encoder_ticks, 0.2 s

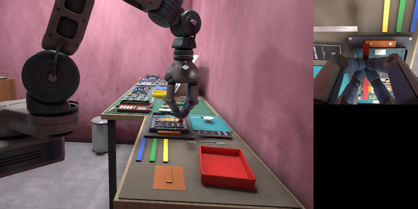R joints 70 -55 12 108 0 61 -106, 462 -247 75, 0 0 -100, -3 100 0, 4, tips 0 -11 157, 12 0 156, 0 12 156, -11 0 157. Torso joints 506. Base. Camera -26 -689 240, 64 74 -21, 76 -65 3
2840,1424,2179,3271,2048,2739,838,4,0,-11,157,12,0,156,0,12,156,-11,0,157,506,0,0,2048

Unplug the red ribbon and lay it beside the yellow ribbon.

2904,1434,2147,3314,2048,2731,765,0,0,-2,152,-2,0,148,0,-2,148,3,0,149,506,0,0,2048
